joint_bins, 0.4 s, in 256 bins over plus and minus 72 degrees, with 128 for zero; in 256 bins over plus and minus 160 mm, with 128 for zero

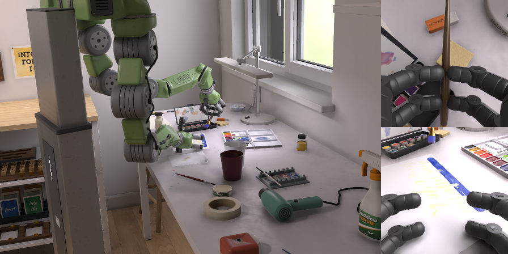R joints -49 -30 37 78 134 26 -53, 454 139 21, 77 52 -37, 56 -83 0, 46, tips 18 -31 131, 18 31 131, -18 31 130, -18 -31 131. L joints 6 14 47 38 139 84 -88, 695 334 68, 43 32 -84, 54 -84 -5, 1, tips 18 9 130, 18 -8 131, -18 -9 130, -18 10 130. Torso joints 645. Base. Camera -527 -1574 649, 48 84 -27, 86 -51 -5

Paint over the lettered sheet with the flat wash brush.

128 128 128 128 128 128 128 93 128 128 128 128 128 128 128 128 128 128 128 128 128 129 127 127 128 127 128 0 128 128 128 128 128 128 128 128 128 128 128 128 128 128 128 128
